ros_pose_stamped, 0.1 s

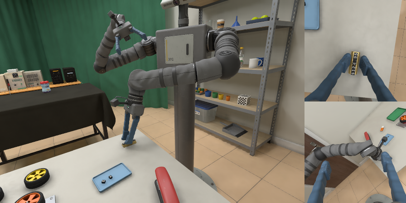R 414 -109 1218, 50 70 -51, 57 -71 -41, 124. L 590 -43 829, 28 -15 -95, -47 -88 0, 22. Camera 1032 371 1178, -81 -50 -30, -51 86 -6
right_pose: {position: {x: 0.4136, y: -0.1088, z: 1.2180}, orientation: {x: -0.847, y: -0.195, z: -0.370, w: 0.329}}
right_gripper: {position: 0.1240}
left_pose: {position: {x: 0.5903, y: -0.0433, z: 0.8288}, orientation: {x: 0.958, y: -0.237, z: 0.154, w: 0.039}}
left_gripper: {position: 0.0223}

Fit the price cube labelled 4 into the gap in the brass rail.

left_pose: {position: {x: 0.5903, y: -0.0433, z: 0.8358}, orientation: {x: 0.959, y: -0.237, z: 0.153, w: 0.039}}
